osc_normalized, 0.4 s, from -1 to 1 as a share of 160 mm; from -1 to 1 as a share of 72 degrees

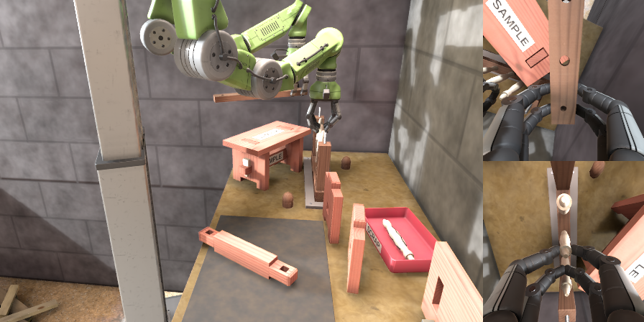R 483 35 179, -1 -2 -100, -92 38 0, 11, tips 18 -10 144, 18 17 145, -18 6 145, -18 -3 145. L 467 231 258, 0 0 -100, 4 100 0, 31, tips 19 23 146, 18 -23 146, -18 -23 146, -18 23 146. Base. Camera -31 -977 534, 22 90 -39, 97 -25 -2

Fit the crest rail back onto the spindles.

[0.021, 0.008, 0.070, 0.000, 0.000, 0.000, 0.79, 0.000, -0.239, 0.166, 0.000, 0.335, 0.258, 0.000, 0.307, 0.290, 0.000, -0.305, 0.302, 0.005, 0.000, -0.003, 0.000, 0.000, 0.000, 0.74, 0.000, 0.000, 0.000, 0.000, 0.000, 0.000, 0.000, 0.000, 0.000, 0.000, 0.000, 0.000, 0.000, 0.000, 0.000]
